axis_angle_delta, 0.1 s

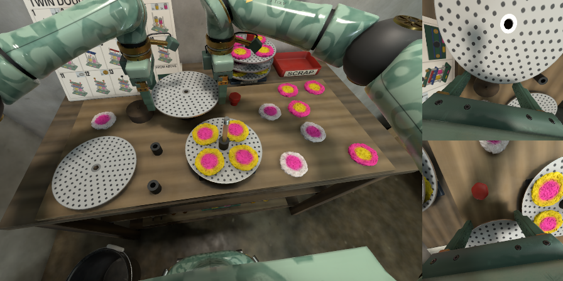R 613 -83 96, 0 -2 -100, -100 -1 0, 91. L 611 119 97, 0 2 -100, -100 -1 0, 92. Base. Head -7 56. Camera 207 -8 429, 55 -7 -83, -12 -99 0

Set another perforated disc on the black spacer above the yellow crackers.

right position: -3.0 -0.7 4.3; rotation: 0.94 0.34 0.08 1.1; gripper: 9.1
left position: -3.0 -2.2 4.2; rotation: -0.96 0.12 0.24 1.3; gripper: 9.2
base: 0.0 0.0 0.0
